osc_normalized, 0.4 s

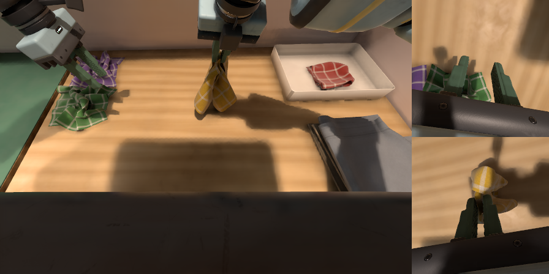R 542 -31 985, 34 11 -93, 4 -99 -11, 10. L 512 268 949, 0 -25 -97, -100 0 0, 33. Base. Head 0 62. Camera 201 0 1220, 47 0 -88, 0 -100 0

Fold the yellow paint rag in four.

[-0.028, 0.013, 0.037, -0.014, 0.007, 0.000, 0.90, 0.000, 0.000, 0.000, 0.000, 0.000, 0.000, 0.38, 0.000, 0.000, 0.000, 0.000, 0.000]
